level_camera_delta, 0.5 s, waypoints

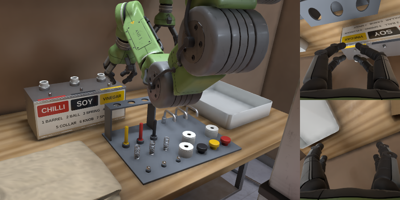R 74 244 1232, 0 100 0, -98 0 -22, 126, tips 18 -74 147, 18 74 147, -18 74 147, -18 -74 147. L -93 301 903, -16 88 44, -94 0 -34, 22, tips 19 20 146, 18 -18 146, -18 -18 146, -18 18 146. Base. Camera 501, 3 39 92, 100 -6 0

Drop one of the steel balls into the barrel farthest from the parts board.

R500500500 L611569352481520494504t500501501i500497502m500496502r500503502 B500500500
